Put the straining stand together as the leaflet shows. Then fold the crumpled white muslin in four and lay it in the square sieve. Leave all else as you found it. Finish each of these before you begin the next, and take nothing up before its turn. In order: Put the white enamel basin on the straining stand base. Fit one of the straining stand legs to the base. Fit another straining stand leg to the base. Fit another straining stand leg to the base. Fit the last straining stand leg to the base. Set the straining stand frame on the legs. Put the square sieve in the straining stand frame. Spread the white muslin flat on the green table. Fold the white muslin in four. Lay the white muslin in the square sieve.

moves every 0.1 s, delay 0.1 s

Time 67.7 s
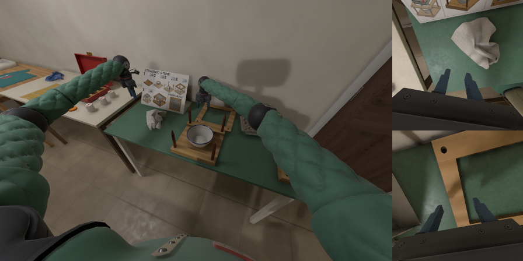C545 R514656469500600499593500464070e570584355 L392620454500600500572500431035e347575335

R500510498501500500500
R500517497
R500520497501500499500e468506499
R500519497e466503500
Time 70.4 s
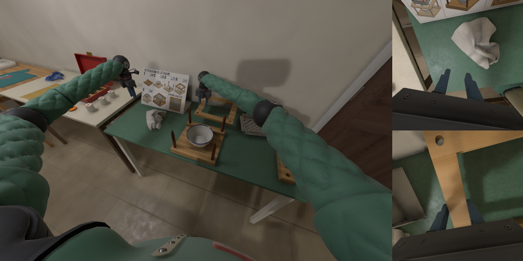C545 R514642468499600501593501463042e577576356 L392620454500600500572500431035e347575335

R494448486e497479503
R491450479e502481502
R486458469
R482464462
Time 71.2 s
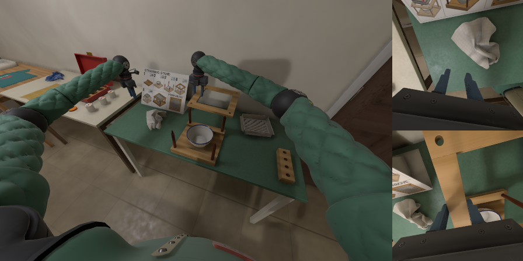C545 R502613447499600502593501463042e591569355 L392620454500600500572500431035e347575335

R476496450e498509499
R475496450e495508500
R476496451e494508500
R476496450e491508501
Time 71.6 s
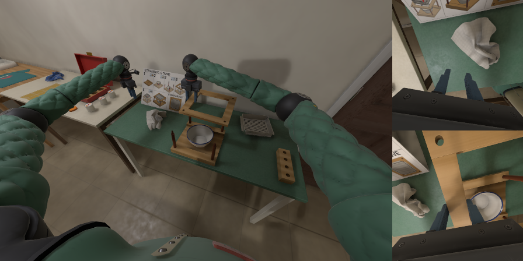C545 R491611425499600502593501463042e596572353 L392620454500600500572500431035e347575335

R476497451e490508501
R476499452e489509501
R483507465e488511501
R490515478e490512500
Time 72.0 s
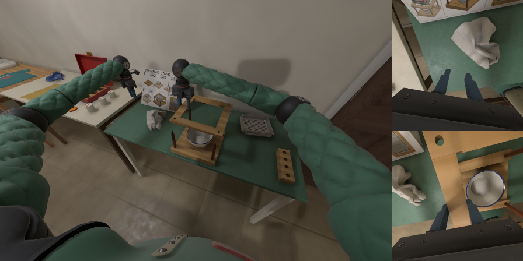C545 R481611406499600502593501463042e595575353 L392620454500600500572500431035e347575335

R497517490
R500513496
hold
R501499498500500498500
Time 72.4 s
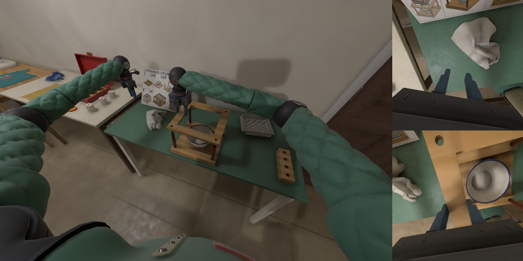C545 R479618403499600501593501464042e595579352 L392620454500600500572500431035e347575335

hold
hold
R501501499499500497500
R501506499498500495500
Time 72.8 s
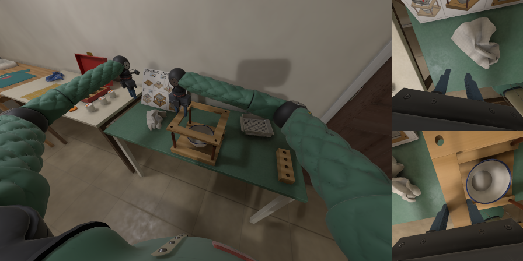C545 R479618403499600501593501464042e595579352 L392620454500600500572500431035e347575335

R501509498
R500509498
R501509498
R501510498
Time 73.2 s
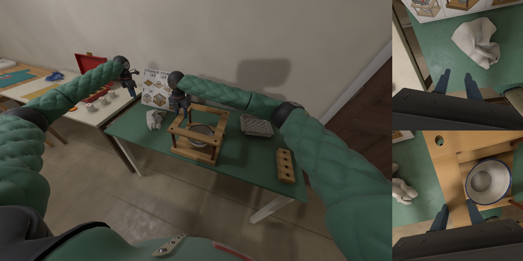C545 R479622403503600500593497464042e594580352 L392620454500600500572500431035e347575335

R501510498
R501509499500500499500
R501504499
hold
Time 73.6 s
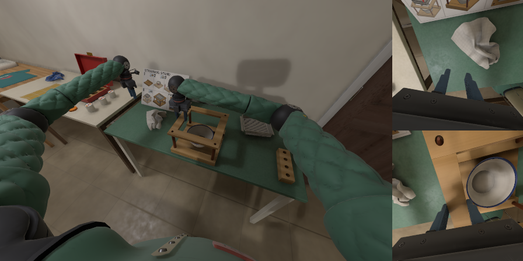C545 R479628403502600500593498464042e593583352 L392620454500600500572500431035e347575335

R501497498500500500500
hold
hold
hold
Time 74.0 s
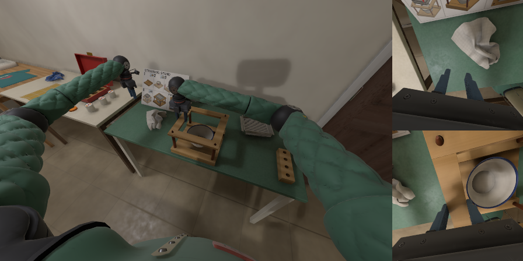C545 R479628403502600500593498464042e594583352 L392620454500600500572500431035e347575335

R501499499500500501523
hold
hold
hold
hold
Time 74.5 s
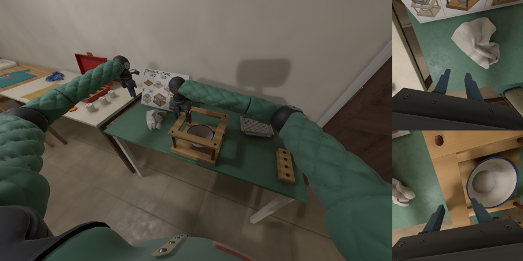C545 R479628403502600500593499464065e594584351 L392620454500600500572500431035e347575335

hold
R501493499
R501484499
R506473500500500500470e500487503
R517464501e508482502
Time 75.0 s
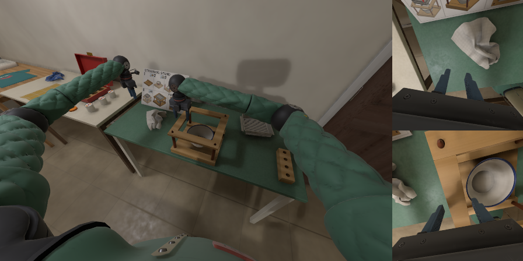C545 R480623403502600500593499464062e595581352 L392620454500600500572500431035e347575335

R534467503500499500500e520485498
R551484505500498500500e534494491
R563498507500497500500e544500485
R567503508e545503482
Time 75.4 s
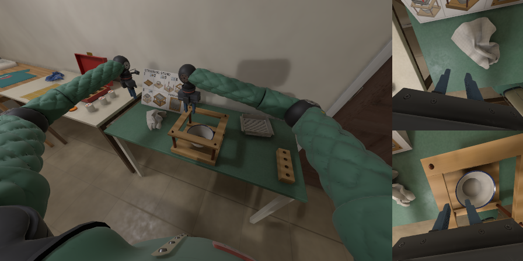C545 R498615405502600500594499466035e610576348 L392620454500600500572500431035e347575336

R566503508500498500500e542503481
R564503507500497500500e540501480
R564502508500497500500e538501479
R564502507500498500500e536501478
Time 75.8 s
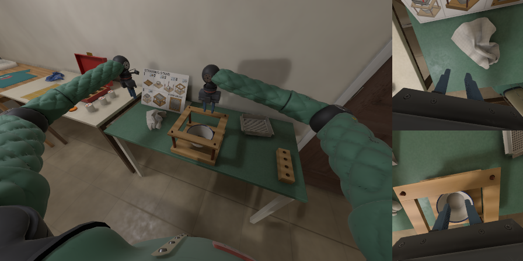C545 R522616409501600501595499470035e625576341 L392620454500600500572500431035e346575335

R565503507499498500500e534500478
R566503508500498500500e532499478
R564503508500497500500e529500478
R566502508e527500478
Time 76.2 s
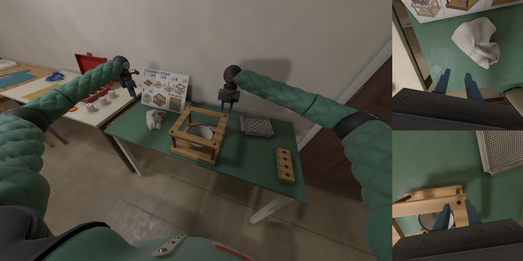C545 R549618412501600500596499473035e642575331 L391620455500600500572500431035e346575335

R565502508500498500500e525498479
R566503508500498500500e523499479
R564503507500497500500e520498481
R564503507500497500500e518498482
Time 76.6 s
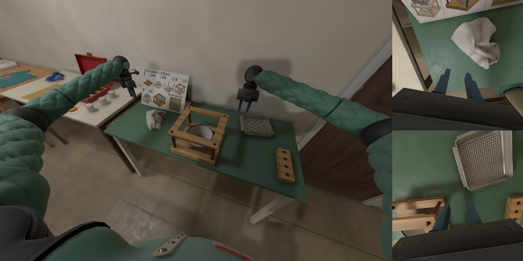C545 R575620416501600500597500476035e655574319 L391620455500600500572500431035e346576336

R566503508500498500500e516499483
R565502508500498500500e513499485
R565504507500498500500e511499487
R565507507500498500500e509500489
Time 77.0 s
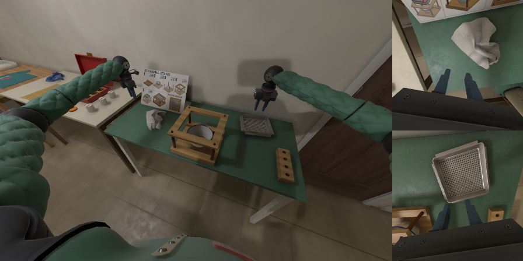C545 R602622420500600500598500479035e664572310 L391620455500600500572500431035e346576336

R562515507500498500500e506504491
R556527507500498500500e502508495
R545540505501498500500
R531549503
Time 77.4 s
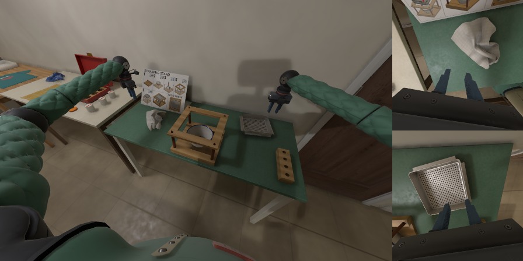C545 R626630423500600499598500482035e668572304 L391620455500600500572500431035e346575336

R516545501
R507535500
R502519499
hold
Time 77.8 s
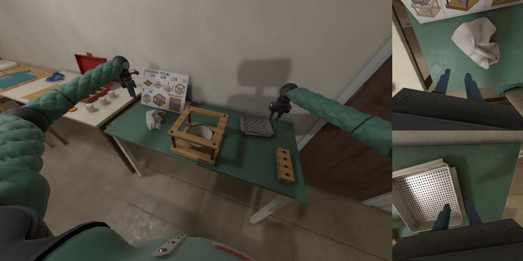C545 R632648424500600500599500483035e668579302 L391620455500600500572500431035e345575336

hold
hold
R500499499
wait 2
R499499500
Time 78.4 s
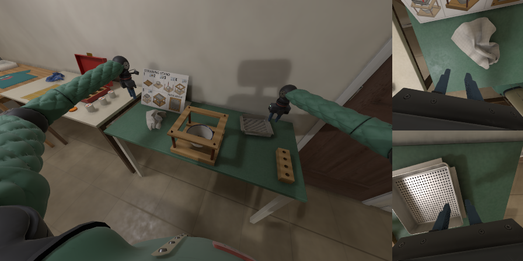C545 R632649424500600500599500483035e668580302 L391620455500600500572500431035e346576336

hold
hold
hold
R500505499
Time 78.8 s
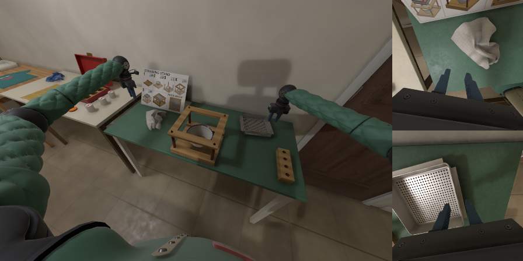C545 R632649424500600500599500483035e668581302 L391620455500600500572500431035e346575336

R500511499
R500518498
R500520499500499500500
R500519499e490508510
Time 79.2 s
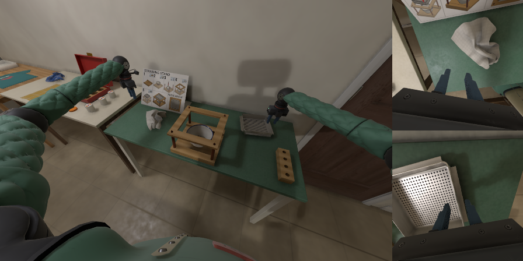C545 R632656424500600500599500484035e666584302 L391620455500600500572500431035e346576336

R500515499
R501507499
hold
hold
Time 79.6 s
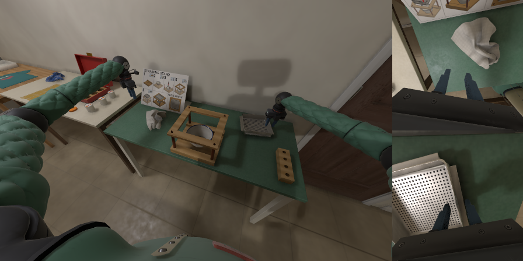C545 R632660424500600500599500484035e666584303 L391620455500600500572500431035e346575336

R500498498500500500465
hold
R500499499
hold
hold
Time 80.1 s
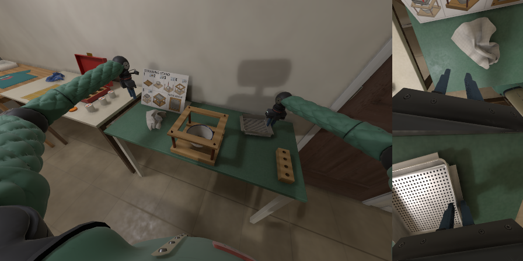C545 R632660424500600500599500484005e666584303 L391620455500600500572500431035e346576336

hold
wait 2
R501490499
R501480499
R500463499500500500500
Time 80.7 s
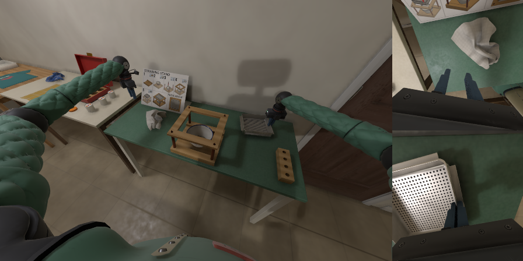C545 R632658424500600500599500484003e666584302 L391620455500600500572500431035e346575336

R499451499
R497442498e500481507
R493443496500501501500e500479507
R485444493
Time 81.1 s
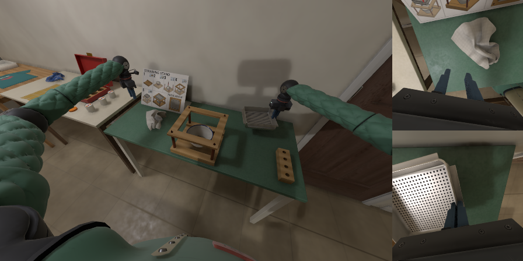C545 R631638424501600500599499484003e668578302 L391620455500600500572500431035e345575335

R478449491500502501500
R469455488500502501500
R460462484500502501500
R454472481500502501500
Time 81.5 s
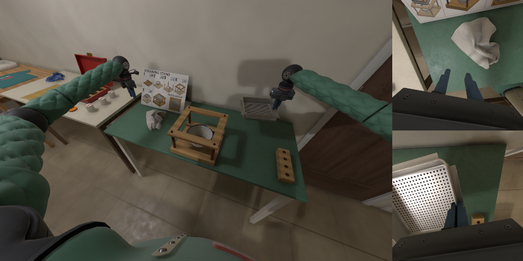C545 R621619420501600500598499482003e670570302 L391620455500600500572500431035e346575336

R450478480500503501500e491497513
R449485479500503501500e489499515
R448489479500503501500e488503515
R447491479500503502500e486505517
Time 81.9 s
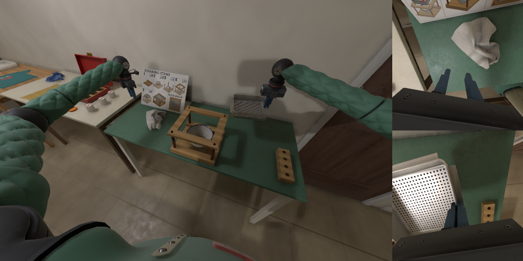C545 R597611411502600500597498477003e668568306 L391620455500600500572500431035e346576336

R448491479500503502500e485504518
R448491479500502501500
R448491478500502501500
R448490478500503501500
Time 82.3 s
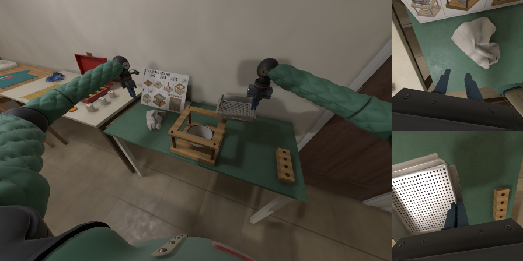C545 R576608402501600500596499473003e663569312 L391620455500600500572500431035e346575336

R447490478500503501500
R447490479500503501500e477502524
R448491479500503502500
R448490479500503502500
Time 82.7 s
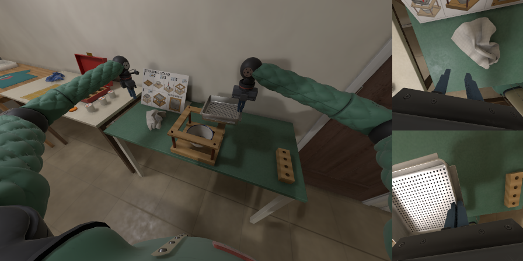C545 R556605395501600500595499469003e657569318 L391620455500600500572500431035e346575336

R449491479500502501500
R450496479500502501500
R453504480500502501500
R468515486500502501500e479512514
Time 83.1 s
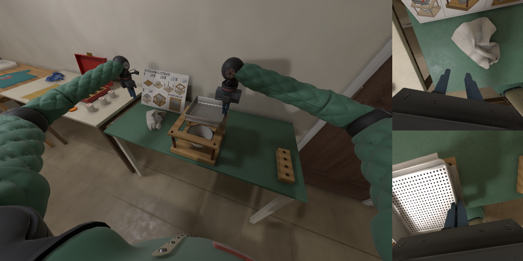C545 R533604386501600499594499465003e643571330 L391620455500600500572500431035e346575336

R483523492e488514506
R496521497e496513500
R500515498
R501505499
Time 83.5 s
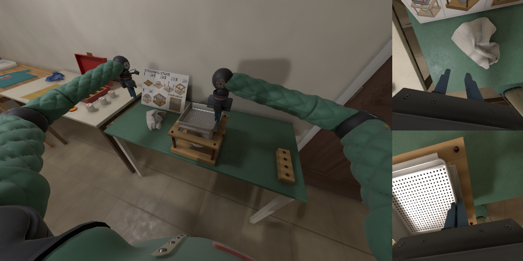C545 R528613384501600499593499464003e641576331 L392620455500600500572500431035e346575336

hold
hold
hold
hold
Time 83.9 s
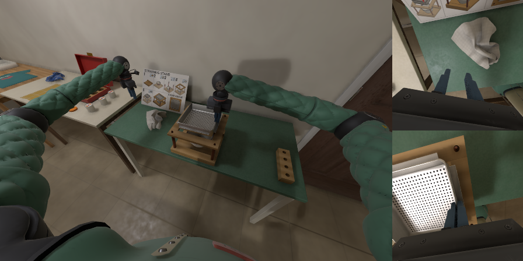C545 R528614384501600499593499464003e641576331 L391621455500600500572500431035e346576336

R502498499501500502500
R501500498
R501504498501500502500
R500508498501500502500
